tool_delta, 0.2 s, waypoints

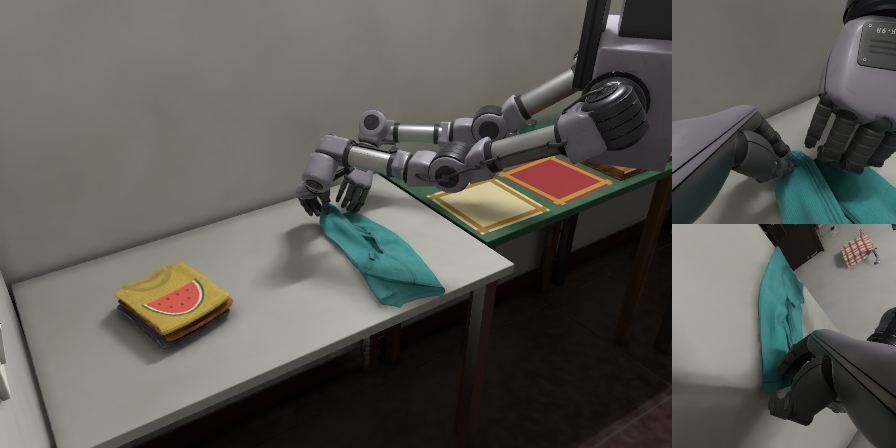R 31 863 1524, -37 93 6, -2 6 -100, 33, tips 15 23 124, 23 71 125, 5 71 125, -13 71 122, -33 72 109. L -45 853 1479, 25 95 19, 51 4 -86, 0, tips 14 -41 125, 21 -50 126, 5 -52 126, -11 -47 121, -28 -48 110. Base. Camera 1703, -1 52 85, 100 2 0

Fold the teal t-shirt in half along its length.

R504501511500500500500t500500500i500500500m500500500r500500500l500501500 L500500500t507459477i498523489m500514493r500500500l500500500 B500500500
